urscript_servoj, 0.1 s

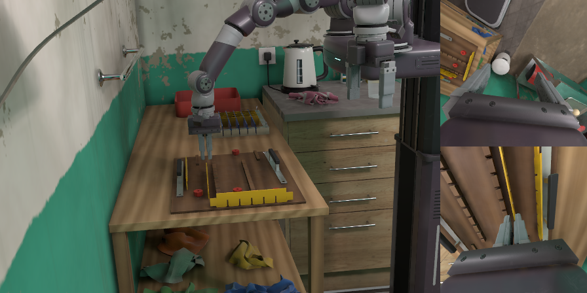R joints -23 83 5 52 0 40 113, 539 13 76, 0 0 -100, 100 -1 0, 10. L joints 63 0 35 118 0 28 -42, 186 434 317, -1 0 -100, -35 94 0, 94. Torso joints 920. Base. Camera 560 1507 571, -4 -95 -30, -100 6 -6
servoj([-0.3968, 1.4417, 0.0904, 0.9120, 0.0028, 0.6957, 1.9787]) # right
rq_move(228) # right
servoj([1.0961, -0.0087, 0.6073, 2.0510, -0.0050, 0.4961, -0.7333]) # left
rq_move(0) # left
set_torso([0.920])
set_base([0.000, 0.000, 0.0000])

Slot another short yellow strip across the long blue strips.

servoj([-0.3950, 1.5020, 0.0790, 0.8600, 0.0029, 0.6964, 1.9771]) # right
rq_move(227) # right
set_base([0.000, 0.000, 0.0001])
